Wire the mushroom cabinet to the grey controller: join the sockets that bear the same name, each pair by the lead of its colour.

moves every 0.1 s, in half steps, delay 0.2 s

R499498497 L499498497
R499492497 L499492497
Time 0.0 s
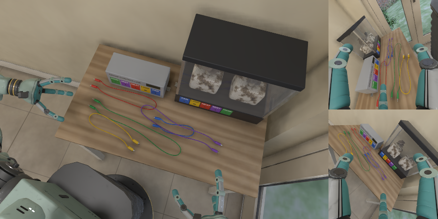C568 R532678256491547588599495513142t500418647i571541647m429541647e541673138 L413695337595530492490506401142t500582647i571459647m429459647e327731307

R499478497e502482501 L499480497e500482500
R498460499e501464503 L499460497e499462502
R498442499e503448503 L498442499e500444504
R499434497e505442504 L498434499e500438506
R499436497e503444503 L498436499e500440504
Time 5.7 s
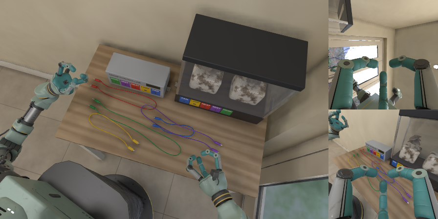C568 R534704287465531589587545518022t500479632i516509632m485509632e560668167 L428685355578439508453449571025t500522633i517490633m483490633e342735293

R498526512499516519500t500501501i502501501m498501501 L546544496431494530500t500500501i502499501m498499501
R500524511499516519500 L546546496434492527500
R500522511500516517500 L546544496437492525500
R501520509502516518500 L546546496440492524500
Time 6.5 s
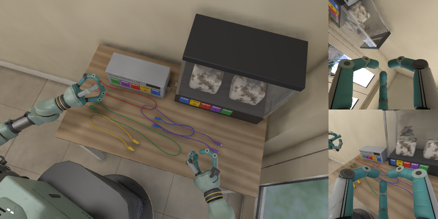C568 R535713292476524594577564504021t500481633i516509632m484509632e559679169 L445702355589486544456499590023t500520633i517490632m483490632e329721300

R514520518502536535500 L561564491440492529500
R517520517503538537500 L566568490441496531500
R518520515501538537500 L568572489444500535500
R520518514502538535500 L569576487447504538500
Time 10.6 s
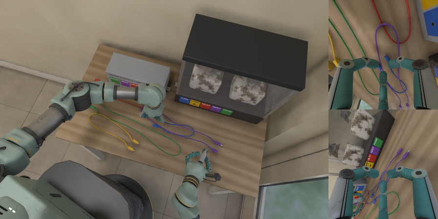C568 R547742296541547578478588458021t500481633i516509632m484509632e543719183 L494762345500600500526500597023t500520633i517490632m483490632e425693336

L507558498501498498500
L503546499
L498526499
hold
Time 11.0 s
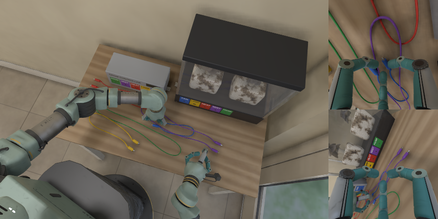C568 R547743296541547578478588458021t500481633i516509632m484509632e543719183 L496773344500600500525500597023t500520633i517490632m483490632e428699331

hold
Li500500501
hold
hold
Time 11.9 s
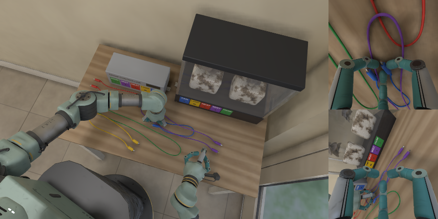C568 R545742297540545580481589459021t500482633i516509632m484509632e543719183 L496775344500600500524500597018t500515633i516491632m486492632e428699331

R471500508506488489500e487514500 Lt500495496i491505495m508505495
R466500511507486488500 Lt500492495i488507493m510506493
R461500513507484488500 L496494499
R456502515508482486500 L496476499i493505496
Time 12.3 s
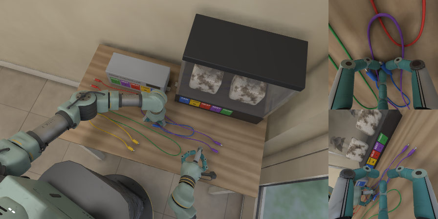C568 R541743298537541583488591461021t500482633i516509632m484509632e541721183 L496775344500600500524500597011t500514631i512492630m490492631e428699331

R454500515510480485500 L499454497500502500500t500495498i497503498m502504497
R451502516510478485500 L507432494501516496500
R449502517511478483500 L517422489501536492500
R445502520511476481500 L531432480504564484500
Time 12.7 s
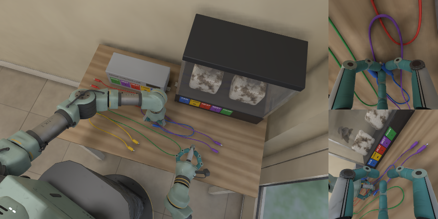C568 R534743301531534589499594465021t500482633i516509632m484509632e539723183 L497770344501600501526499596010t500514631i510492630m492492630e428697333

R445502520511476481500 L546446475506586479500
R448502523511478483500 L556460470509604476500
R457506524510480485500 L561466469512612473500i497505497m503505496
R463506529509484488500 L561468468517614472500t500494497i496505497m505506496
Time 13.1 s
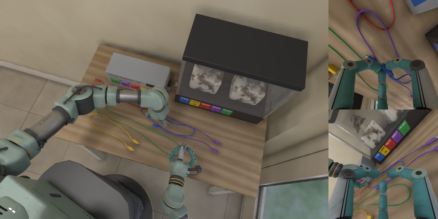C568 R524744305521524595515595472021t500482633i516509632m484509632e537725184 L505759340513599500569490572010t500514631i510492630m492492630e427695334

R470508529506486489500 L559470469521608472500t500493496i495506496m505506495
R471508532505488491500 L551472472523596474500
R475510531505490491500 L543476478519582477500
R482512536504492495500 L530482483515562484500
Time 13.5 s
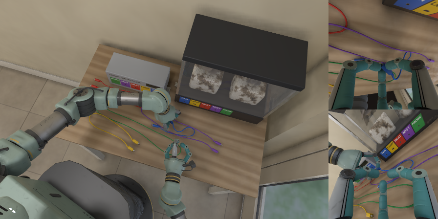C568 R520745310516520597522595477021t500482633i516509632m484509632e535728187 L515755336527596499593474525009t500514631i510492630m492492631e428696333

R492512540501496496500 L520486486511544489500
R497510531 L512490492507524492500t500494497i496505497m504505496
Lt500495498i498504498m502505497
hold
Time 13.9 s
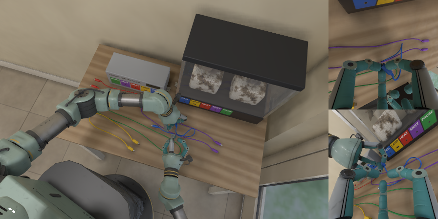C568 R518748316513518597525594479021t500482633i516509632m484509632e534730193 L520753333534594497594466493010t500514631i510492630m492492631e429697332

hold
hold
L496498499
hold
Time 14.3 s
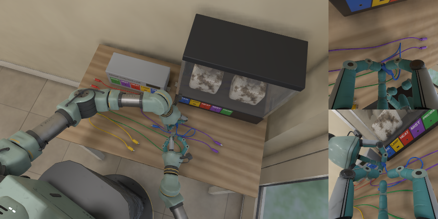C568 R518748317513518597525594479021t500482633i516509632m484509632e534730193 L520753333534594497594465493010t500514632i510492630m492492631e429697332

hold
hold
hold
hold
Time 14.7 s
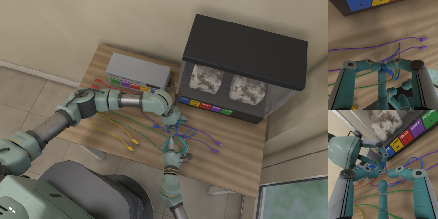C568 R518748317513518597525594479021t500482633i516509632m484509632e534730193 L520753333534594497594465493010t500514632i510492630m492492631e429697332

hold
hold
R500498506494492500500
R501500513487482501500
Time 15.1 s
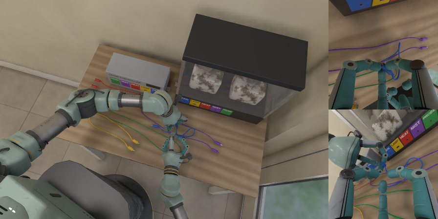C568 R518748317513518597525594479021t500482633i516509632m484509632e534730193 L520753333534594497594465493010t500514632i510492630m492492631e429697332

R505502526478472500500
R508504531474466501500
R510506540478474500500
R512508543487484501500
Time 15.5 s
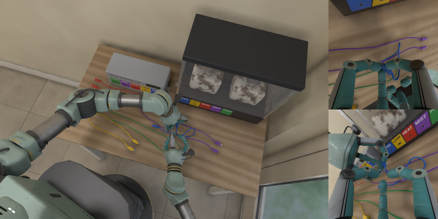C568 R518749320501528596528592473021t500482633i516509632m484509632e544721199 L520753333534594497594465493010t500514632i510492630m492492631e429697332

R508508541
R504504536
R502500522
hold
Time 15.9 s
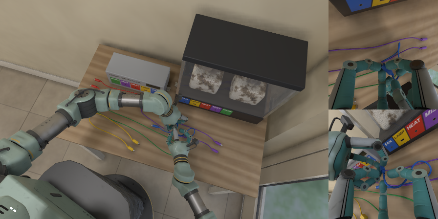C568 R520751327494533594529591470021t500482633i516509632m484509632e548716207 L520753333534594497594465493010t500514632i510492630m492492631e429697332

hold
hold
hold
hold
hold
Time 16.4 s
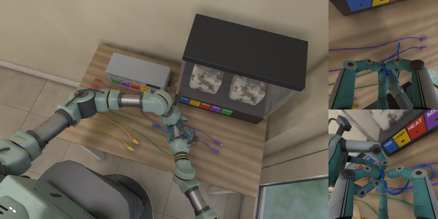C568 R521751328494533594529591470021t500482633i516509632m484509632e548716208 L520753333534594497594465493010t500514632i510492630m492492631e429697332

R496498500
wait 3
Rt500504500i497498500m503498500 Lt500495497i499505498m502504497
Rt500505500i496498500m504498500
R496496499t500505500i496498500m504498500
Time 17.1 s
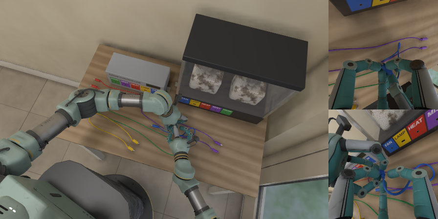C568 R520751328494533594529591470019t500483633i516509632m484509632e548716208 L520753333534594497594465493010t500514632i510492630m492492631e429697332

Rt500504500i496498500m504498500
Rt500504500i496498500m504498500
Rt500499500i496498500m504498500
Rt500499499i496498500m504497500
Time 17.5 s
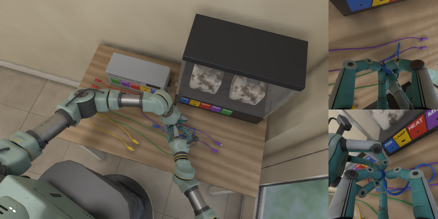C568 R520751328494533594529591470008t500488633i510506632m489507633e548716208 L520753333534594497594465493010t500514632i511492630m492492631e429697332

Ri498499500m505497500
Ri501500500m505497500
Ri499500499m501500499
Rt500506497i491495494m508496494 Lt500494496i497505497m503505496
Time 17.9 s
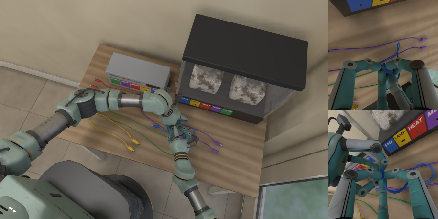C568 R520751328494533594529591470006t500487632i509505633m492504634e548716208 L520753333534594497594465493010t500514632i511492630m492492631e429697332

Rt500511493i484491487m514493487 Lt500493496i496506497m504505496
Rt500512492i483491485m516491485 Li496506496m505505495
Rt500509494i486492489m513493489 Lt500492495i496507496
hold
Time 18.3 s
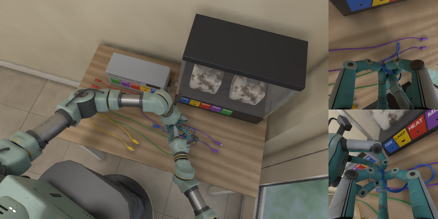C568 R520751328494533594529591470002t500489632i508505632m493503632e548716208 L520753333534594497594465493009t500514632i510492630m492492631e429697332

Rt500509494
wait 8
Lt500496498i498504498m502503498
Lt500501500i499500500m501500500
Lt500502500i501499500m499499500
Lt500503500i503499500m497499500
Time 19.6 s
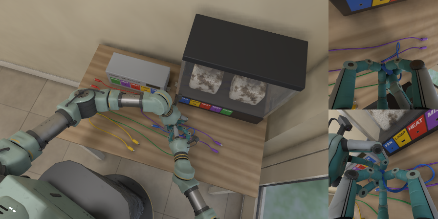C568 R520751328494533594529591470002t500489632i508504632m493503632e548716208 L520753333534594497594465493010t500514632i509491630m492492631e429697332

Lt500504500i504499500m496498500
Lt500505500i506498500m493497500
Li506498501m493498501
Lt500502501i505499502m494499502
